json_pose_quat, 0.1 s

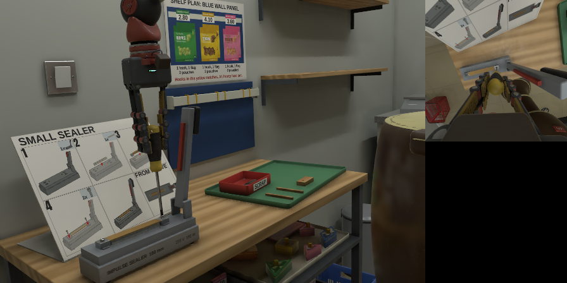R 501 400 243, -1 -1 -100, 18 -98 1, 32. Camera -318 636 380, 90 -41 -17, -42 -90 -5
{"arm": {"position": [0.501, 0.400, 0.243], "rotation": [0.005, 0.996, 0.088, -0.006], "gripper": 0.032}}

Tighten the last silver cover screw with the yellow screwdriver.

{"arm": {"position": [0.502, 0.398, 0.241], "rotation": [0.006, 0.990, -0.138, -0.004], "gripper": 0.022}}
